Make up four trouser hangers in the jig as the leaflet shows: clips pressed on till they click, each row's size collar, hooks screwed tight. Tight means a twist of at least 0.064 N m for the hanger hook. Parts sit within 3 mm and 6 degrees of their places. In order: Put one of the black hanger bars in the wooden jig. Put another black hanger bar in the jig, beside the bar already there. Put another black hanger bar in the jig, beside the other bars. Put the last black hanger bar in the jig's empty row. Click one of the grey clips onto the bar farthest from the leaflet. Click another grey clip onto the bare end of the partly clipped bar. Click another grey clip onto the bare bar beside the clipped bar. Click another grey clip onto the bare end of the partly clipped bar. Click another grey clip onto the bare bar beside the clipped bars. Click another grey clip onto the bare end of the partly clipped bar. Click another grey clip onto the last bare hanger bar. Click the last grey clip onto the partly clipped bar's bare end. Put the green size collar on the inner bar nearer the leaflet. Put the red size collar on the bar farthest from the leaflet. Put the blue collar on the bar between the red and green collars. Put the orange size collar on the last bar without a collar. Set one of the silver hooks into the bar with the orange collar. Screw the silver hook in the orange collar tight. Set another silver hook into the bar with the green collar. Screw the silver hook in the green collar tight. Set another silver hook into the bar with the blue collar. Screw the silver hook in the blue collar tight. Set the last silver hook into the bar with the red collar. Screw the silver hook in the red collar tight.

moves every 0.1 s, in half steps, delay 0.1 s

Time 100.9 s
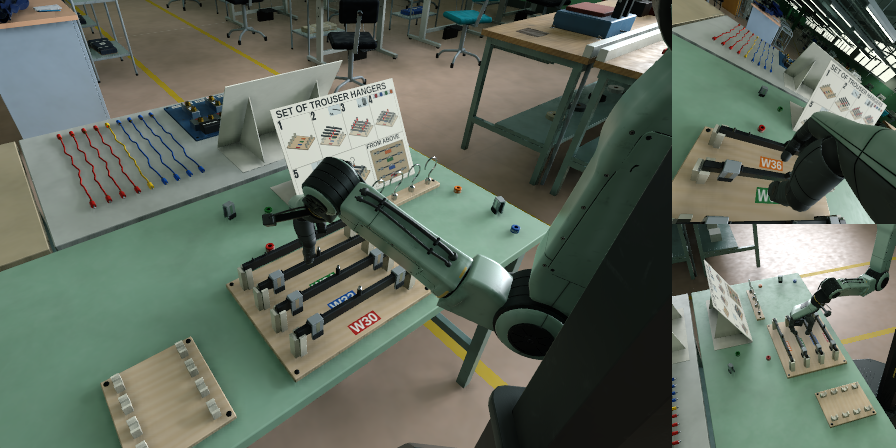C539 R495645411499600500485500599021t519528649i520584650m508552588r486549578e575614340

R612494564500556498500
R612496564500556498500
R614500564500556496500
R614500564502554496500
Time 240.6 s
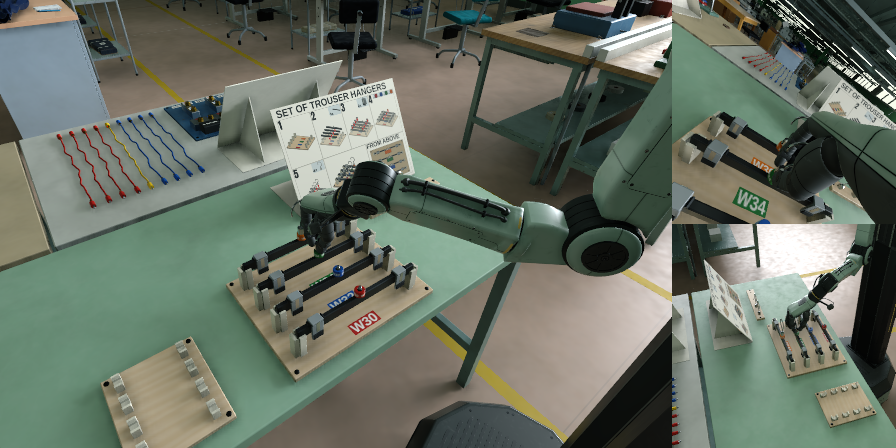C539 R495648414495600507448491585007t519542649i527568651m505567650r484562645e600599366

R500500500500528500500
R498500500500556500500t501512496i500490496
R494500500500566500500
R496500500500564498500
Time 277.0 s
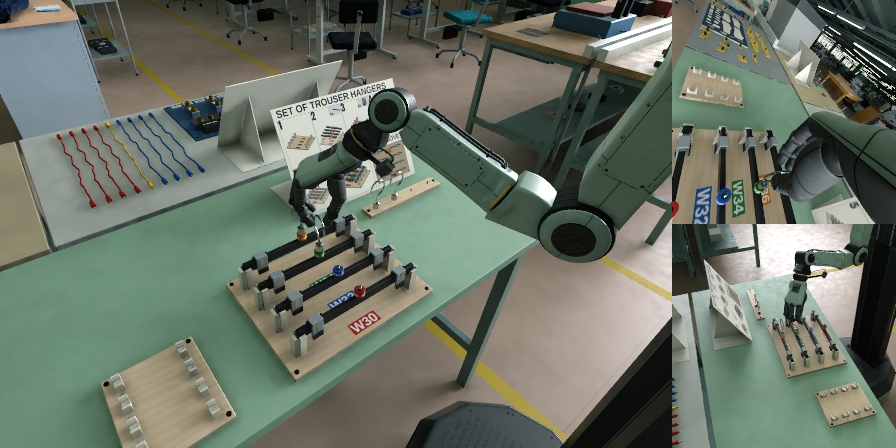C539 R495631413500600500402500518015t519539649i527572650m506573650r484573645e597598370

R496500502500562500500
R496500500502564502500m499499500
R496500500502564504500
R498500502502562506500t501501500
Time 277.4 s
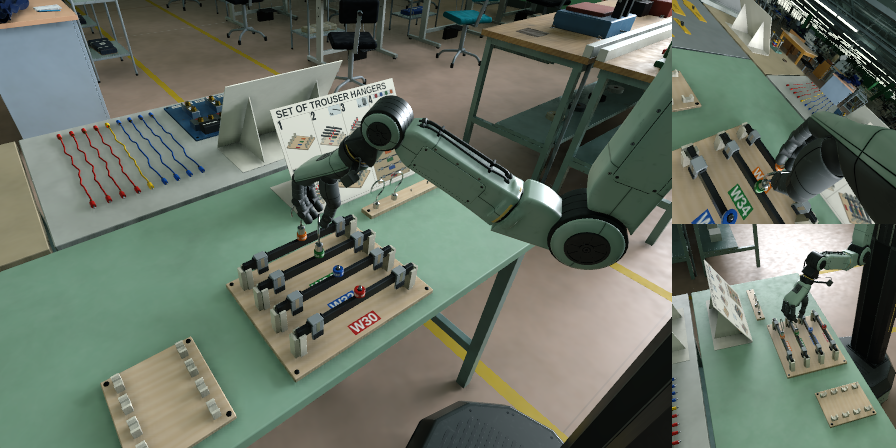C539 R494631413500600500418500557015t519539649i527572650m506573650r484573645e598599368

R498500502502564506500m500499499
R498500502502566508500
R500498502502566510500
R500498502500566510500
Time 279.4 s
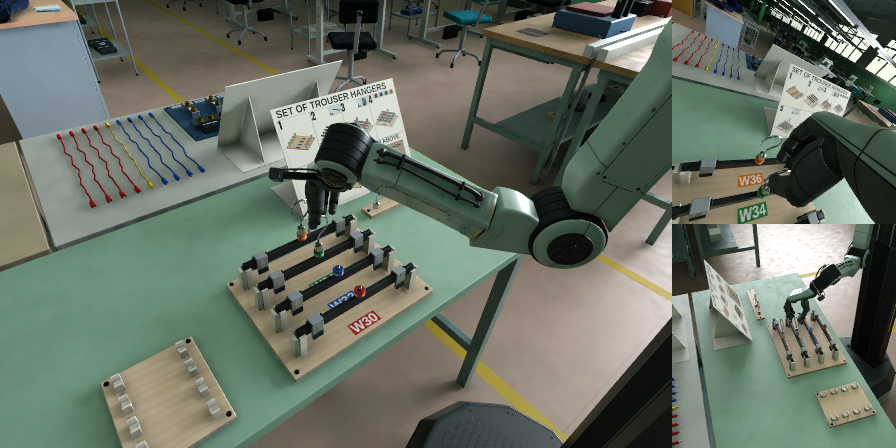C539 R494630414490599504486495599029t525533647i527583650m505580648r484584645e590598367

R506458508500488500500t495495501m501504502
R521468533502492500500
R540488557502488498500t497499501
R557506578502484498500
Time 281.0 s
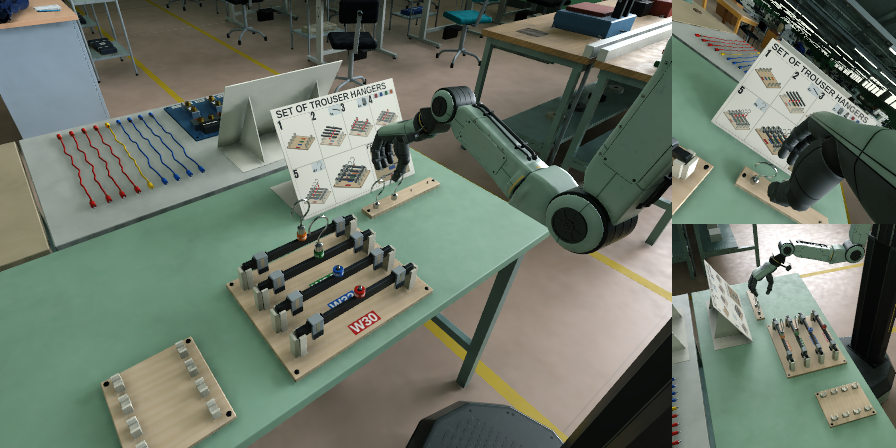C539 R541642481495600506441492580040t520526649i527586650m506585650r484586645e602598381

R532512543
R515506521502500500500
hold
hold
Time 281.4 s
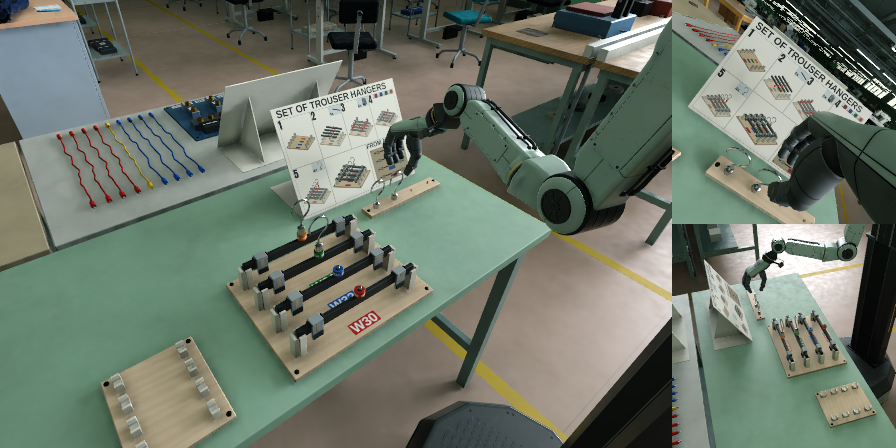C539 R548644490494600506440492580040t520526649i527586650m506585650r484586645e602597385

hold
hold
R496522502t500504500i500498500m500497500r500497500
R494546504t500506500i500496500m500495500r500495500
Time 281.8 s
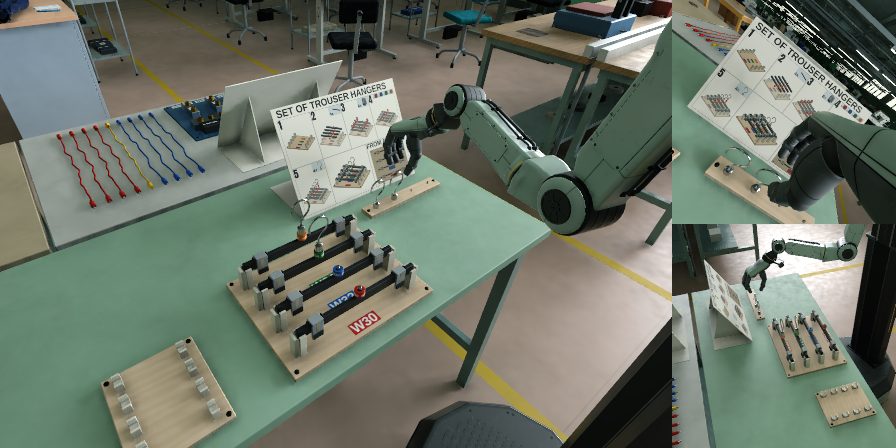C539 R548644490495600507440491580040t520526649i527586650m506585650r484586645e602597384

R496572504i500496500
R498586502t500505500i500496500m500495500r500495500
R500578500502500500500t500505500i500496500m500495500r500495500
R500560498t500505500i500496500m500495500r500495500
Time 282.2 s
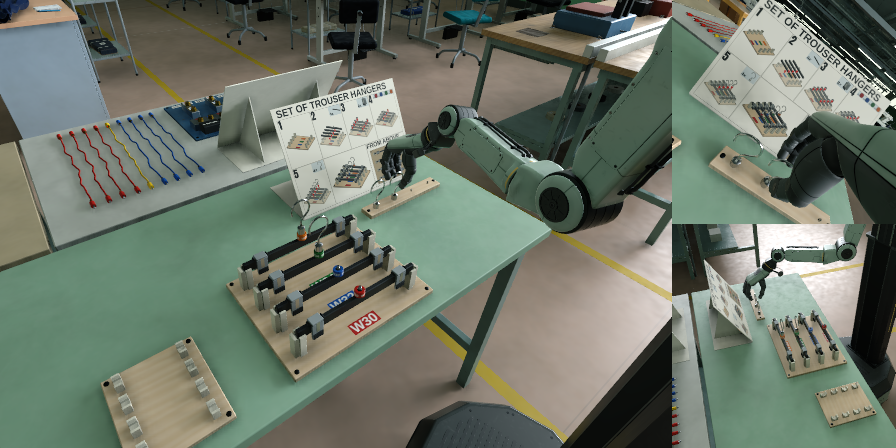C539 R547661491495600506440492580028t520533649i527581650m506579650r484580645e601597386

R500540498t500505500i500496500m500495500r500495500
R500524500t500505500i500496500m500495500r500495500
R500512500t500505500i500496500m500495500r500495500
Rt500505500i500496500m500495500r500495500
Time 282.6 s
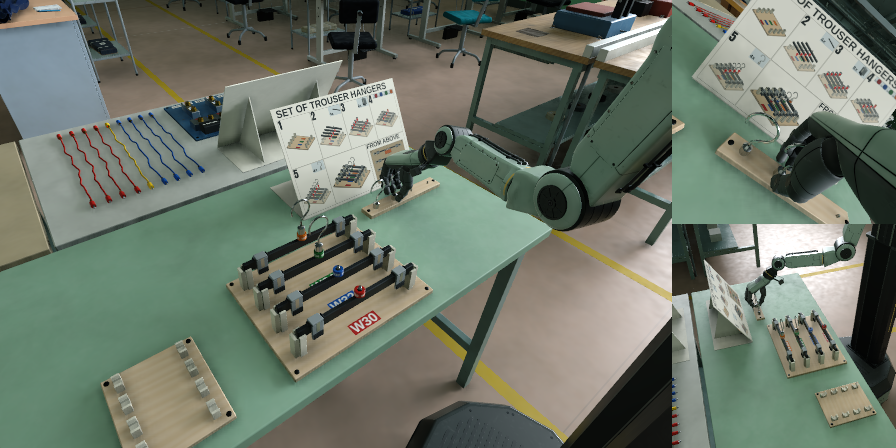C539 R547669491495600507440491579018t520538649i527576650m506574650r484575645e601596387

Rt499505500i500495500m500495500r500495500
Rt499506500i500495500m500495500r500495500
Rt499500499i500495500m500500499r500495500
Rt500505498i500499499m500498499
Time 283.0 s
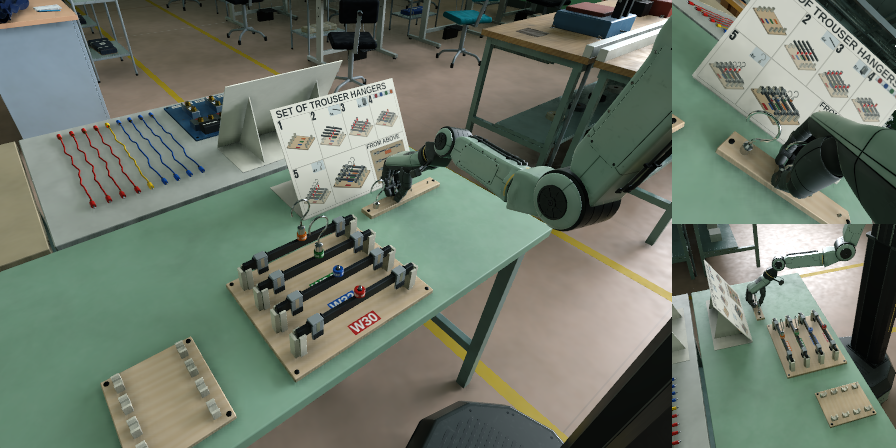C539 R547669490495600507440491579010t520542650i527572650m505570651r484568645e601596387

Rt500510496i500497498m500497498
Rt501514496i500496498m500496499
Rt501511497i500496499
Rt501509498
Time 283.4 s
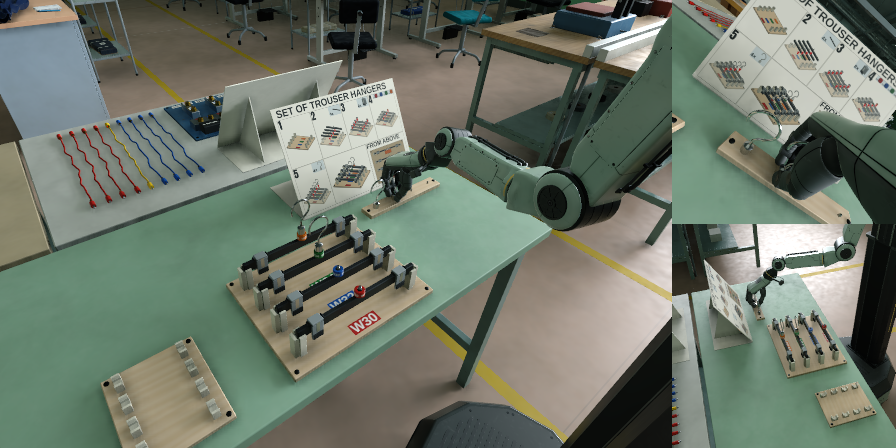C539 R547669490495600507440491579008t520544648i527571649m505570650r484565645e601596386

hold
hold
hold
R500478500
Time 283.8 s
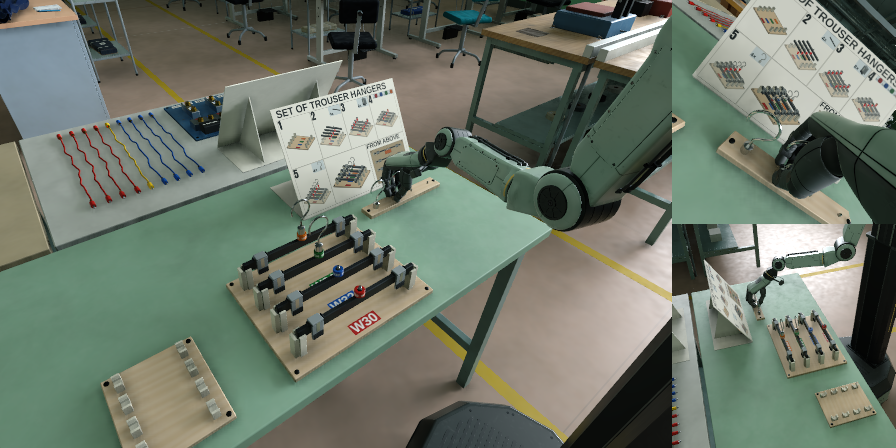C539 R547669490495600507440491579008t520544649i528571650m505570650r484565645e601596386

R498452500
R494426496
R488406488t500510497i499494498m500495498
R473400473t500511497
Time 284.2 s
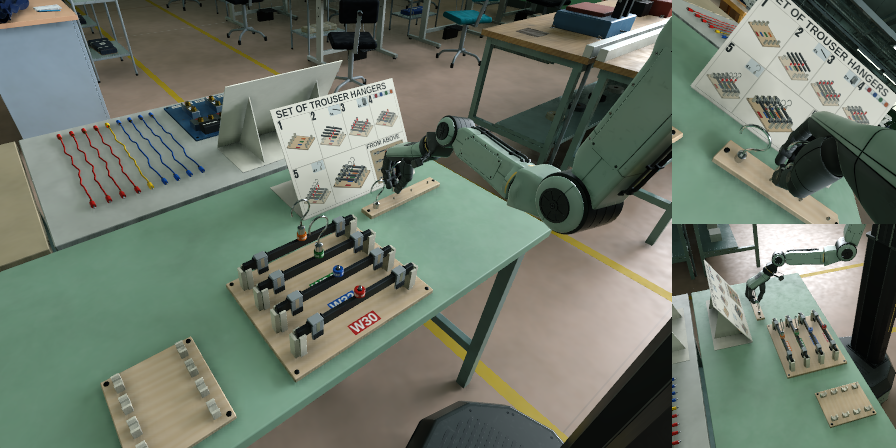C539 R546659490495600508440491579007t520545649i528571650m505570650r484565645e602597385

R456408456t500511496i499493498m501494497
R440426442
R430444431
R423466423
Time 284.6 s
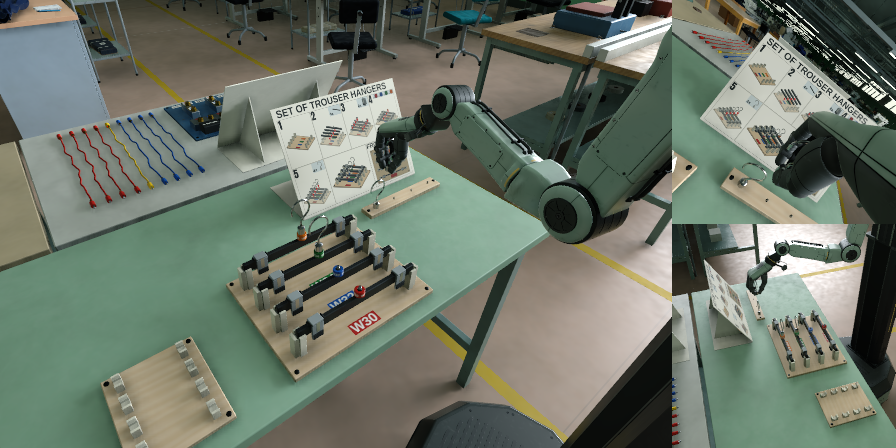C539 R535638479495600508440491580006t520545648i527570650m505569650r484565645e601598378

R419480419
R423494421
R429504427
R446508446
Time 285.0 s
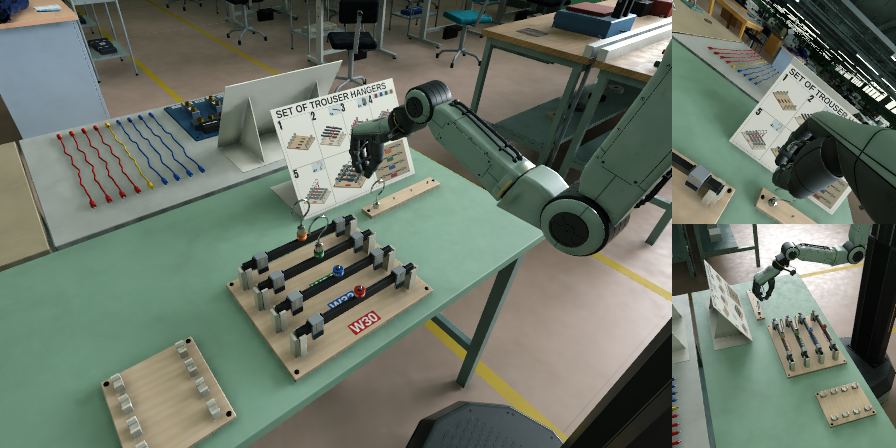C539 R520634464495600508440491580006t520545648i527570650m505569650r484565645e600598375

R463508465
R483504483
hold
R500500500
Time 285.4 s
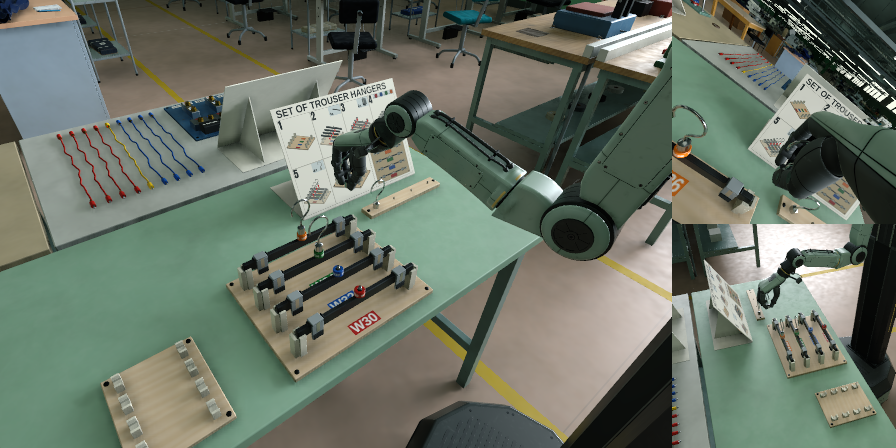C539 R511636455495600508440491580006t520545648i527570650m505569650r484565645e599598373

hold
R500500500 B499500500
B492500500
B480500500
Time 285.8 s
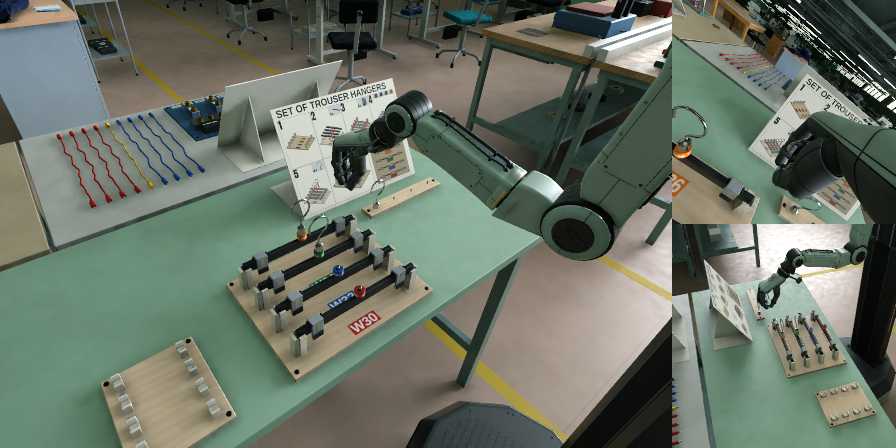C539 R511636455495600507440491580006t520545648i527570650m505569650r484565645e599598373

B467500501
B457500502
B452500502
B451500502
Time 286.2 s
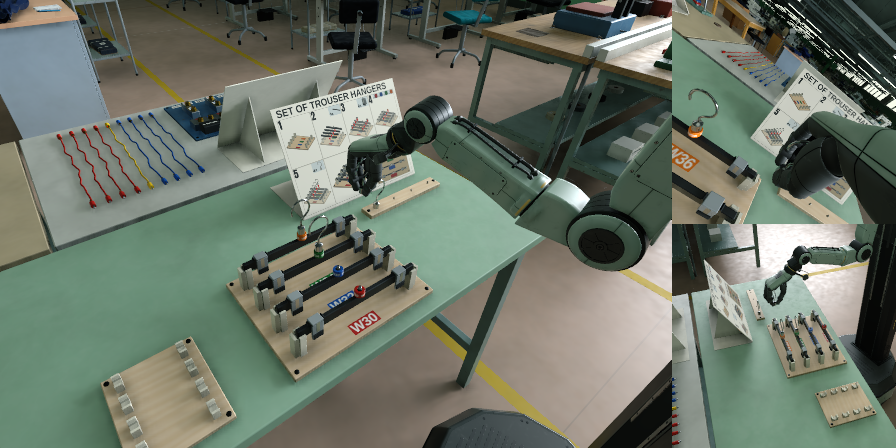C539 R525636447495600507440491580006t520545648i527570650m505569650r484565645e614598363

B455500502
B463500501
B474500501
B488500500
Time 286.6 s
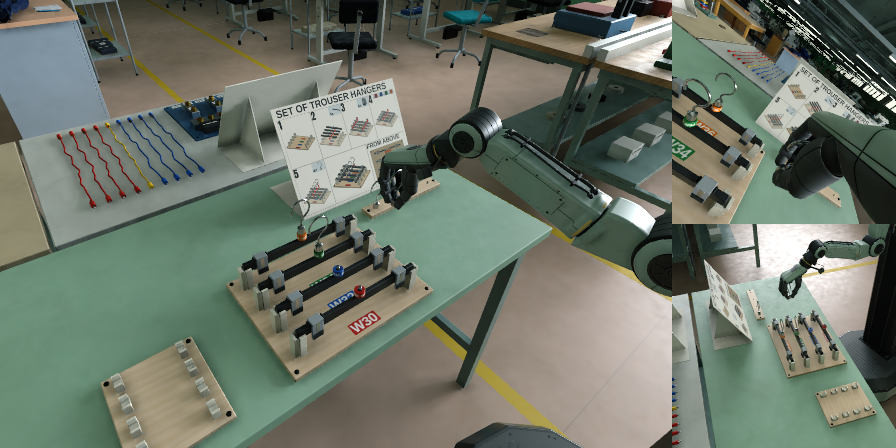C539 R539636436494600507440491579006t520544648i527570650m505569650r484565645e626598354

hold
hold
hold
hold
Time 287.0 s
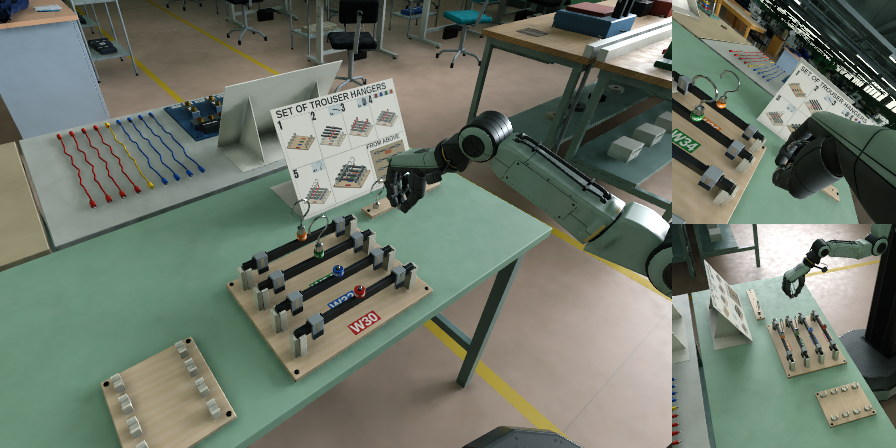C539 R540636434495600507440491579006t520544648i527570650m505569650r484565645e628598352

hold
hold
hold
hold
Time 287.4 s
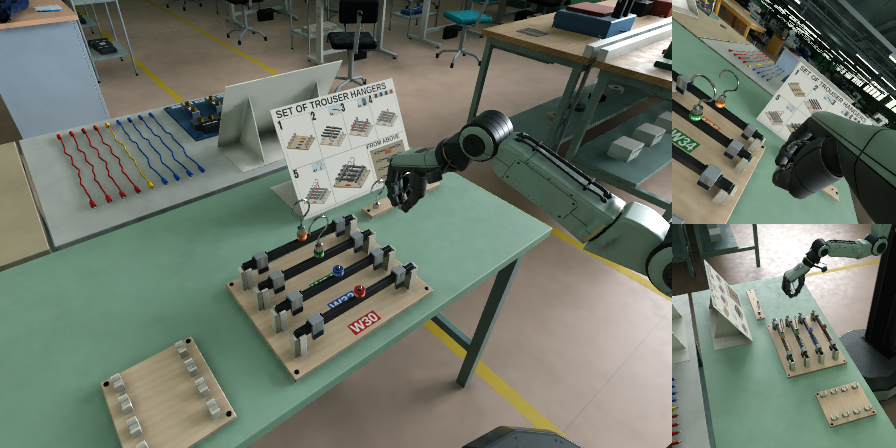C539 R541636435495600507440491579006t520544648i527570650m505569650r484565645e628598353

hold
R485500477
R464500453
R442500430
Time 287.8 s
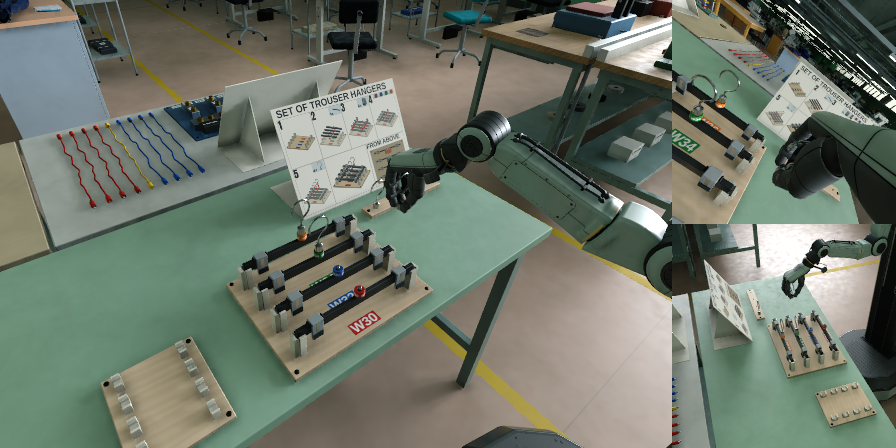C539 R540636433495600507440491579006t520544648i527570650m505569650r484565645e628598352

R425500411
R417498401
R417500401
R425510407
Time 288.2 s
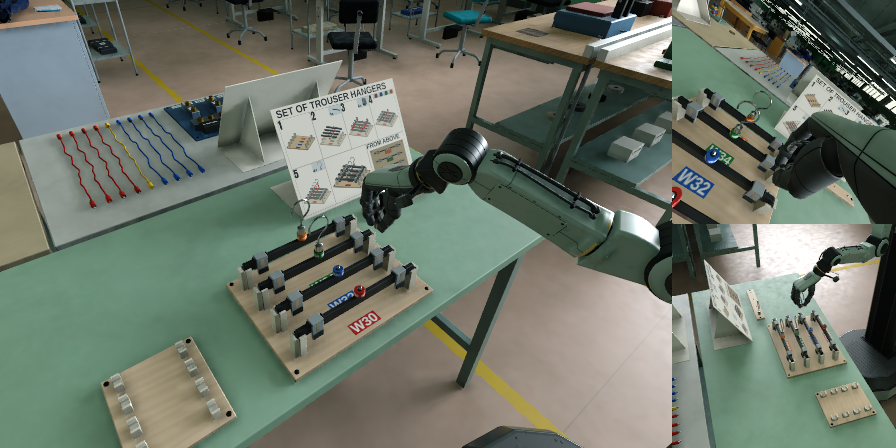C539 R522636412495600508440491580006t520544648i527570650m505569650r484565645e622598350

R435518422
R458528448
R481532477
R496522494
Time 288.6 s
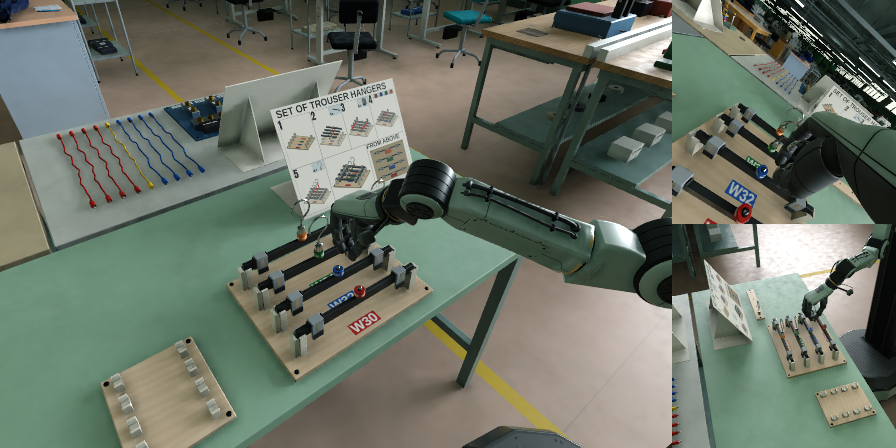C539 R510641397495600508440491580006t520544648i527570650m505569650r484565645e617597349

R502506500498498502500
hold
hold
hold
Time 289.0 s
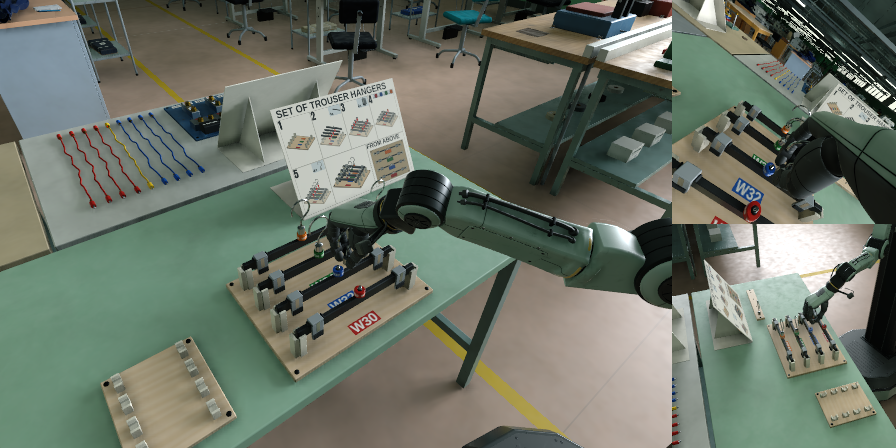C539 R510642397494600507440491579006t520544648i527570650m505569650r484565645e617597349

R488506506500508500500
R478512511500516500500
R480514511500518500500
R488514508500514498500
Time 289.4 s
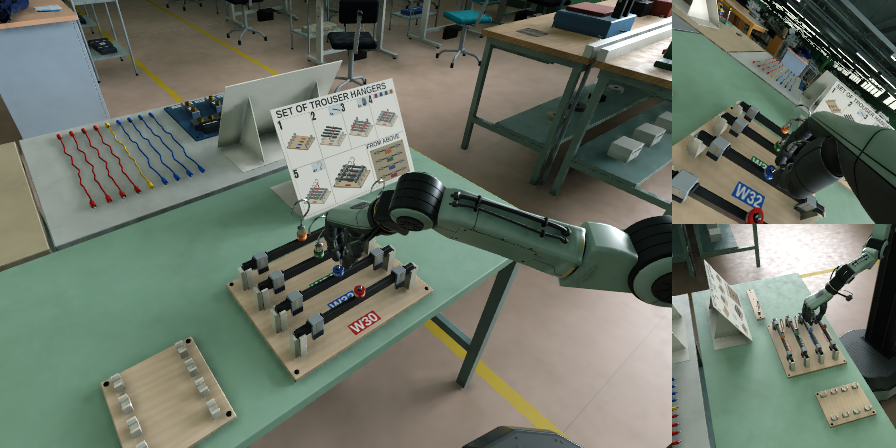C539 R507644398495600507446491584006t520544648i527570650m505569650r484565645e612596350

R494512502
R500510500500502500500t501510497
R500510500
R500510500
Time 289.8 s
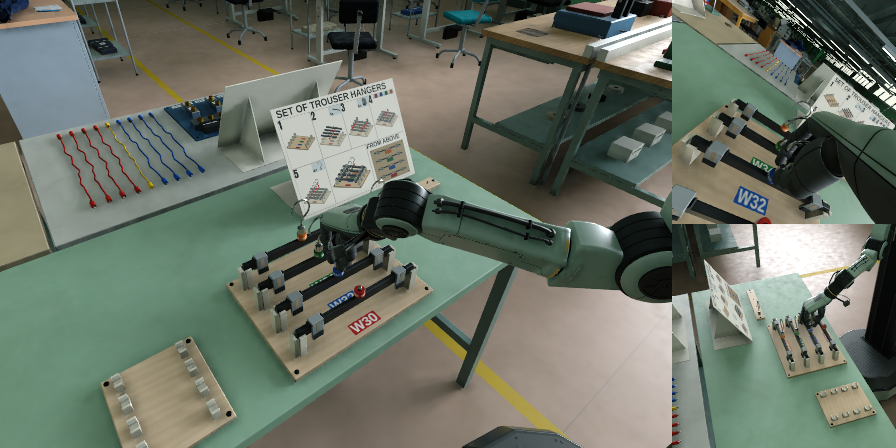C539 R506647399496600507450492586006t520544648i527570650m505569650r484565645e610595350

hold
hold
R504492498
R508478496
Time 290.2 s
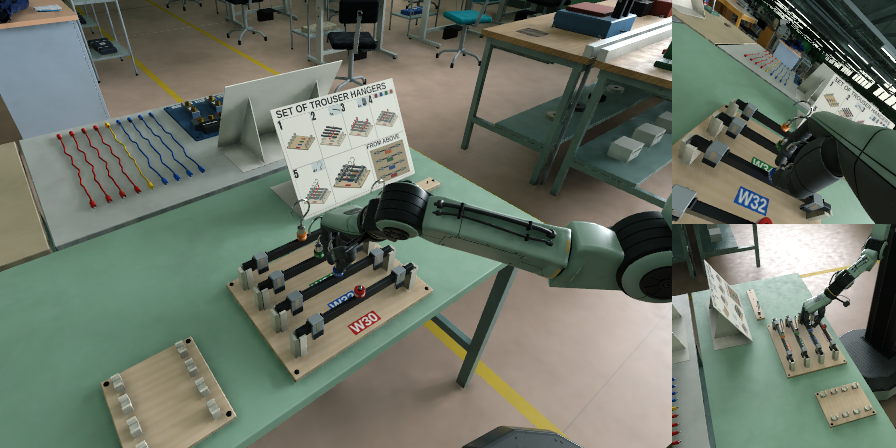C539 R506647399496600507450491586006t520544648i527570650m505569650r484565645e611595350

R512476492
R516482491
R512490494
R504496498
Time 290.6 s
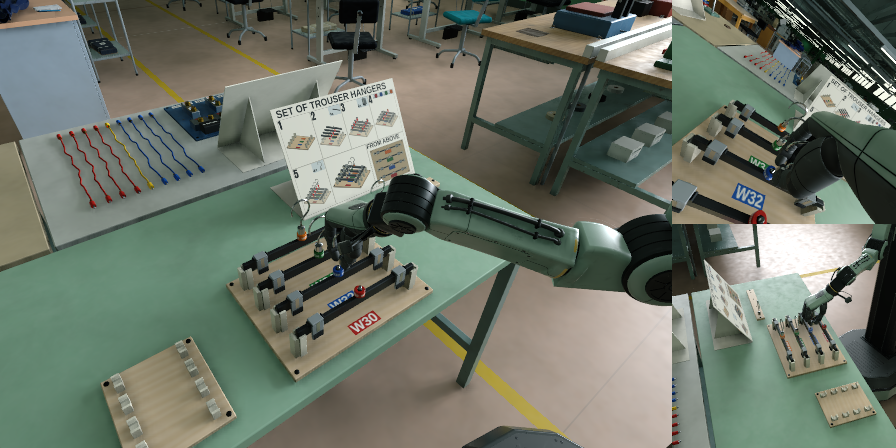C539 R508643398496600507450492586006t520544648i527570650m505569650r484565645e613596349

hold
hold
hold
hold
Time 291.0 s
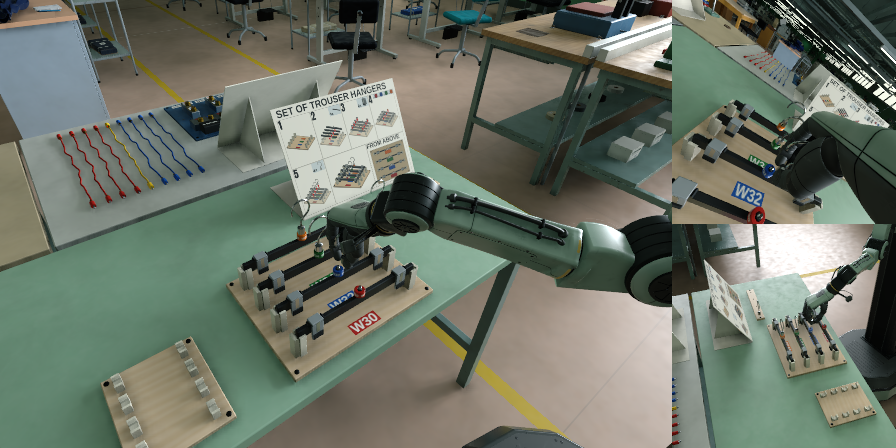C539 R509643397496600507450492586006t520544648i527570650m505569650r484565645e613596349

hold
hold
R488512506502500502500
R478522511502500504500
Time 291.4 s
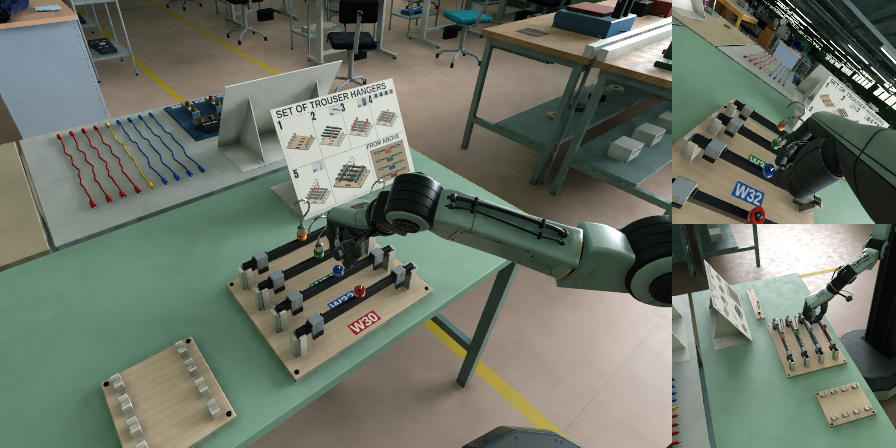C539 R509643397496600507450492586006t520544648i527570650m505569650r484565645e613596349

R484522507
R494516502
R500512500
R502510500
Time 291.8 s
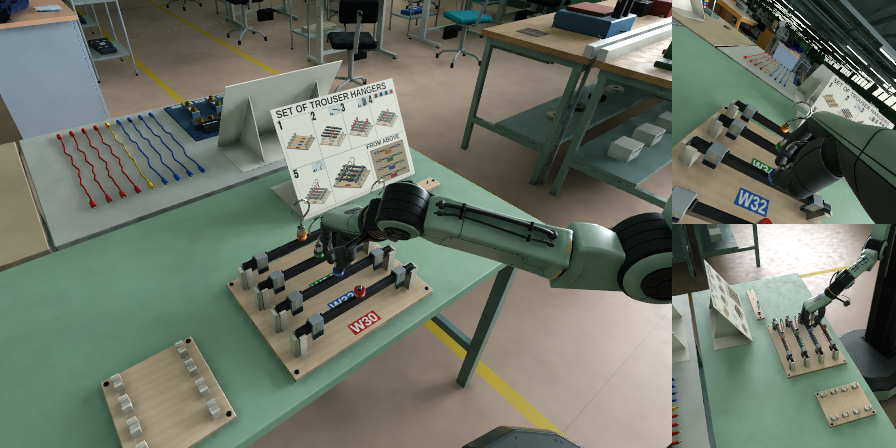C539 R505647399494600508450490586006t520544648i527570650m505569650r484565645e611595350

hold
R502510500
hold
hold
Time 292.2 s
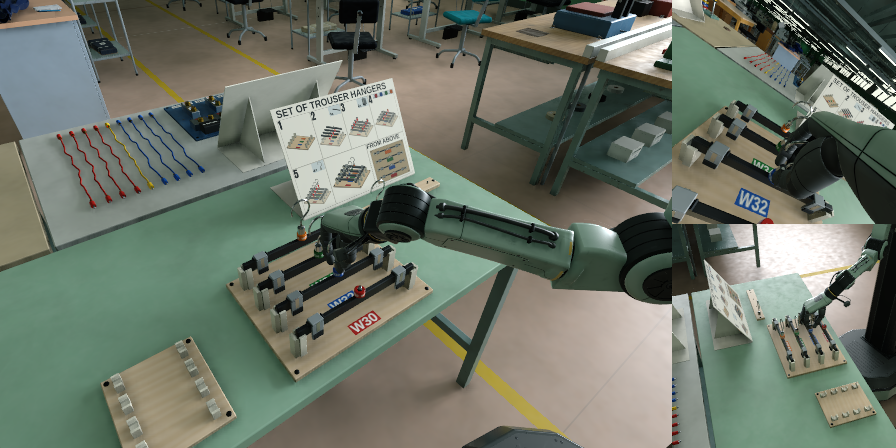C539 R505647399494599508450490586006t520544648i527570650m505569649r484565645e611595350

R506494498
R510480494
R514476493t500510497i500493497m500495498
R516482491
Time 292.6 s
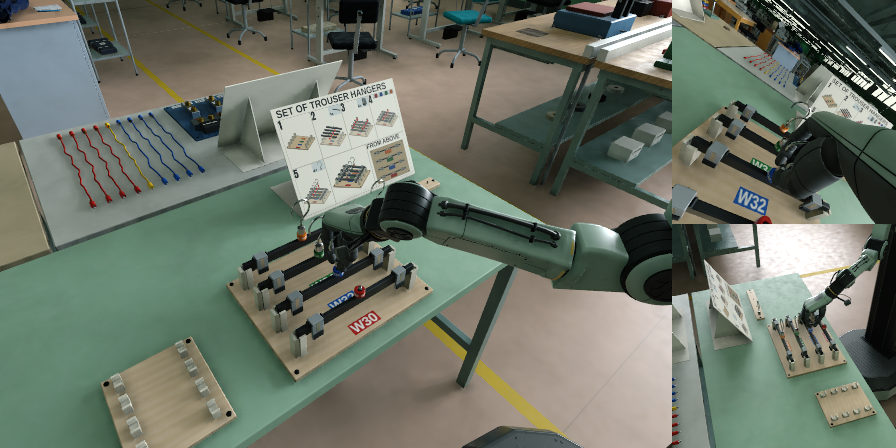C539 R506645398494599508450490586006t520544648i527570650m505569650r484565645e613596349

R512490494
R504496498
hold
Rt500509497i499495498
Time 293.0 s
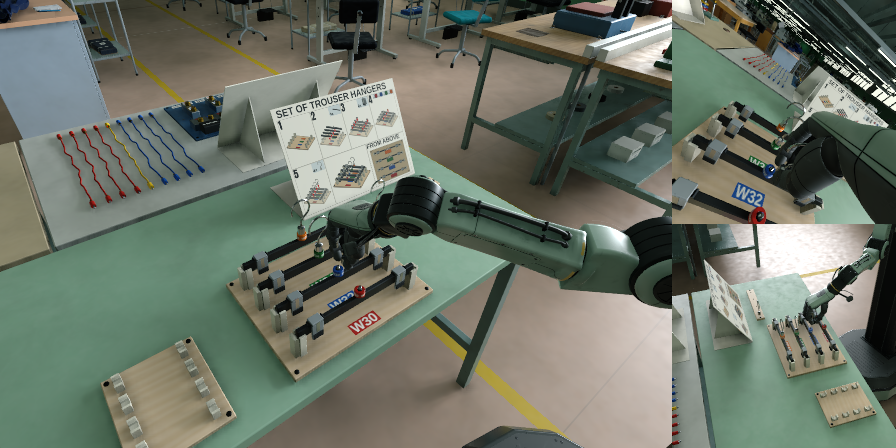C539 R509643397494599508450490586006t520544649i528569649m505569650r484565645e614596349

Rt500507498i499496499m500496499
hold
Rt501508498
Rm501496498
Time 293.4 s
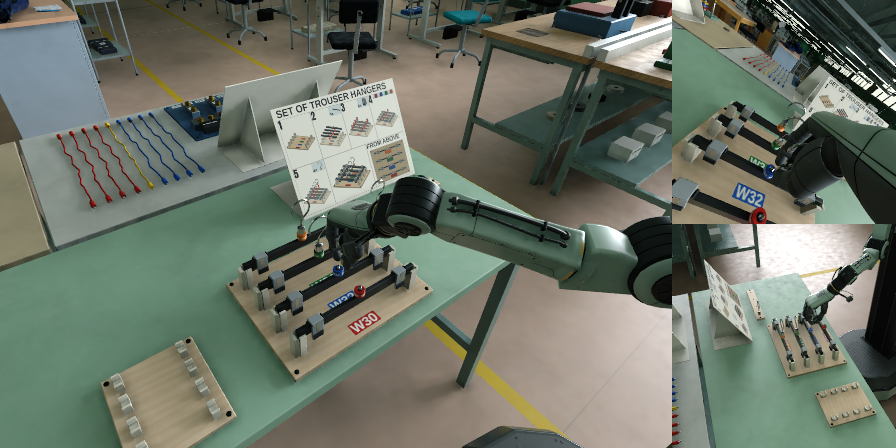C539 R509643397494600508450490586007t519544649i527570649m505569650r484565645e614596349

R498502502
R488510512494500496500
R479518519488500492500t501509497i500495498
R483520515t501510497
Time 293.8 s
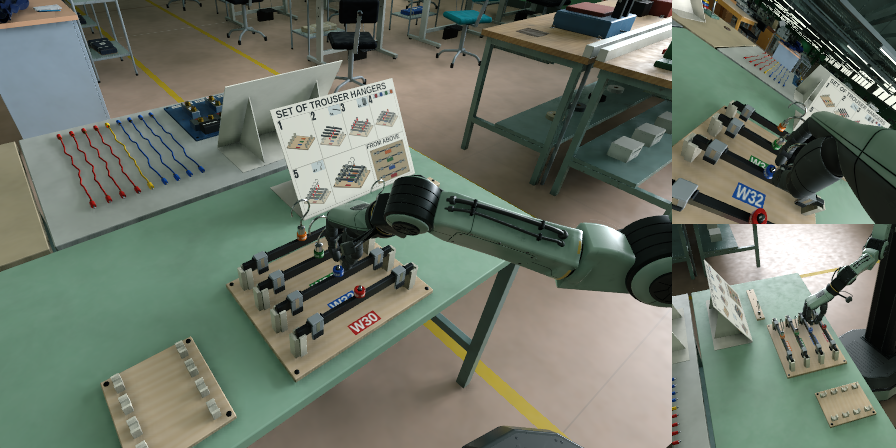C539 R508644398495600506450492586007t520543649i527570649m505569650r484565645e612596350

R494518506496500498500t501511497i500494498m500495498
R500514498t501511497
R502510498
hold
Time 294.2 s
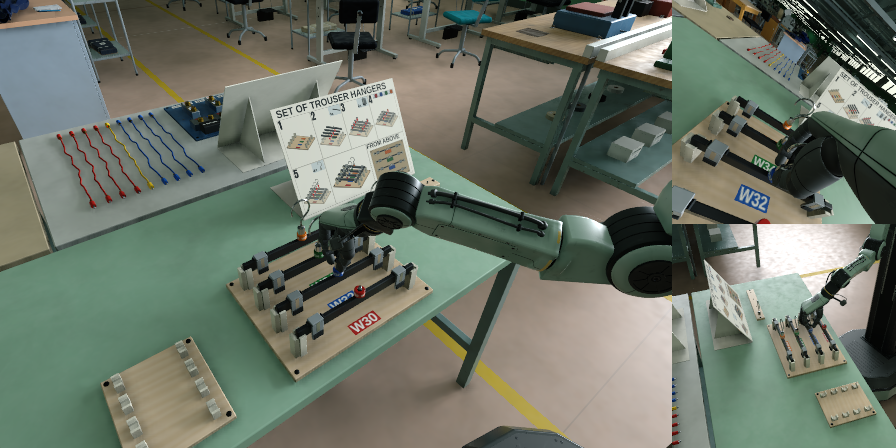C539 R505648400499600502450498587006t520544649i527570649m505569650r484565645e608594351

hold
R498504502500526500500
R498502500500554500500
R498502500500564500500
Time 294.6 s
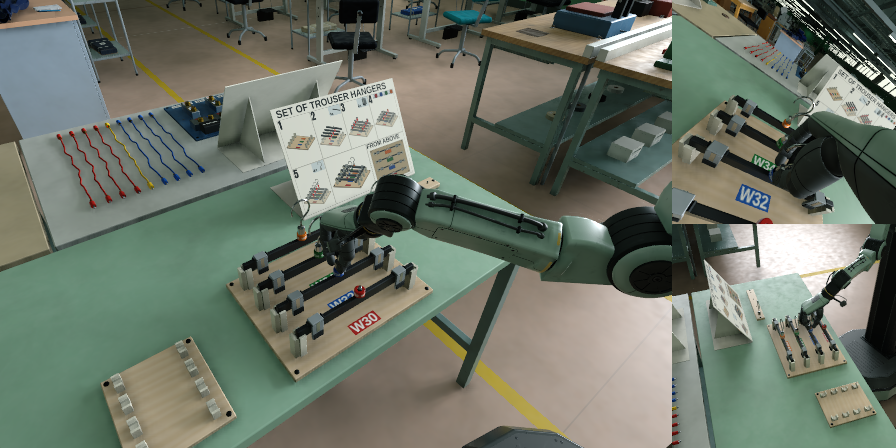C539 R505648400498600502457497590006t520544649i528569649m505568650r484565645e607594351

R498502500500560500500
R498502500500536498500
R498502500500512498500
hold
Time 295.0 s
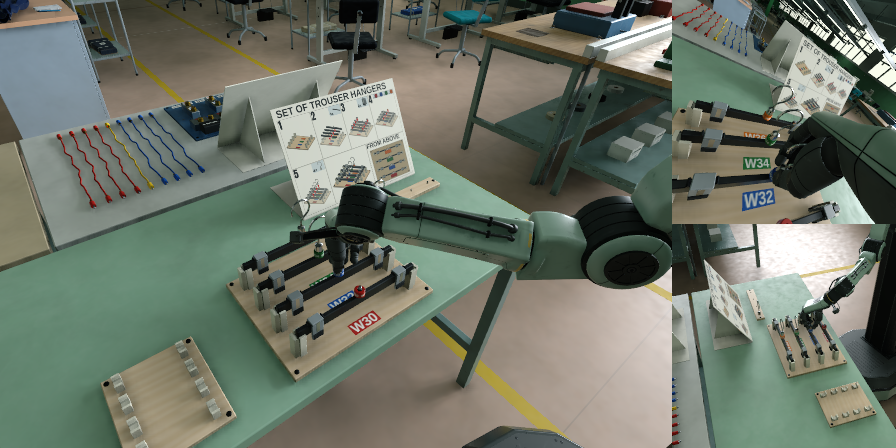C539 R505648400499600503495497600006t519544649i528569649m505569650r484565645e596590351

hold
Rt501506499i500497499m501498499
R500500502t500501500i500499500m500499500
Rt500499500i500501500m500501500r500501500
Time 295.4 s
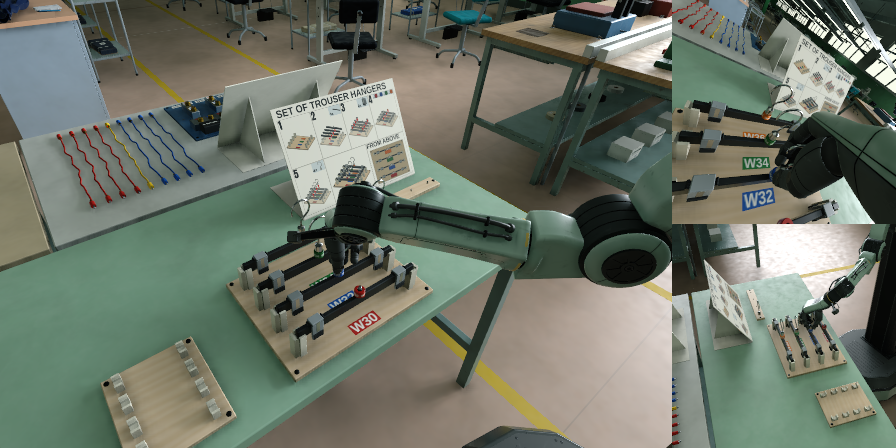C539 R505648400499600503496497600006t519544649i528569649m505569650r484565645e595589351

hold
R500498500t500500499i500501500m500501500r500502500
R500492500t500499500i500502500m500502500r500502500
R500470500t500495500i500506500m500506500r500506500
R500450500t500490500i500510500m500509500r500509500
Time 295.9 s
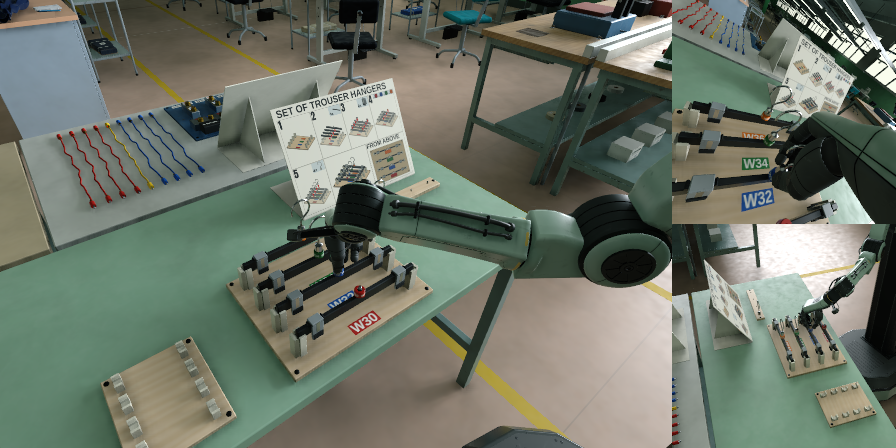C539 R505647400499600503496497600011t519541649i528572649m505571650r484567645e596589351

R500464500r500509500
Rt500496500i500504501m500504500r500508500
R500500500i499499501r500504500
Ri499497500m501499500
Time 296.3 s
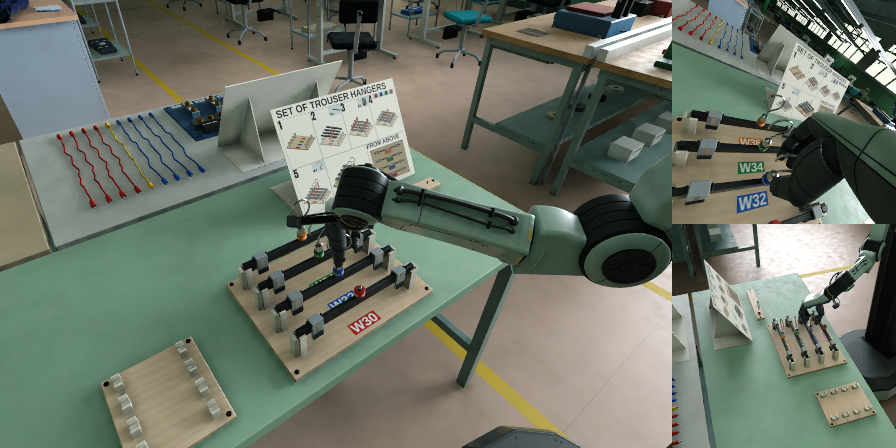C539 R505641400499600503496497600028t519533649i528581650m505579650r484578645e595589351

R500492500500496500500t500504500i500498500m501498500r500498500
R498460502498480498500t500506500i500496500m500495500r500495500
R496430502496464498500i500495500m500495500
R496430500496466498500t500502500i500498500m500499500
